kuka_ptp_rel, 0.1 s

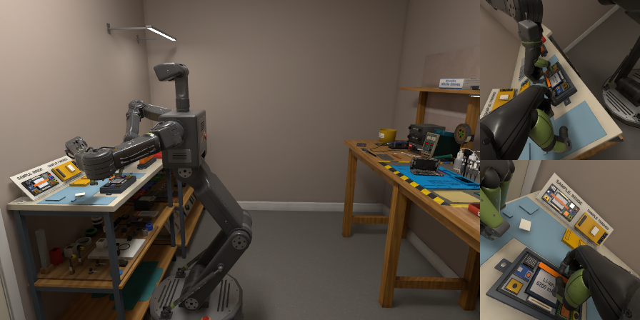R joints 104 15 -115 124 -126 81 -61, 397 -8 50, 0 0 -100, 100 -3 0, 0, tips 18 35 106, 19 55 108, 6 43 69, -10 41 61, -21 40 55. L joints 72 63 -74 115 108 -65 -45, 380 172 78, 0 0 -100, 2 100 0, 30, tips 16 -16 107, 16 -78 108, 6 -44 74, -10 -40 66, -21 -39 60. Torso joints 428. Base. Camera -300 1425 518, 4 -97 -25, -100 -4 -1

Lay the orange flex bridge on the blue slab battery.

R: PTP_REL {A1 -0.47, A2 -0.71, A3 -0.13, A4 0.19, A5 -0.36, A6 0.51, A7 0.91}
L: GRIP(29.3)
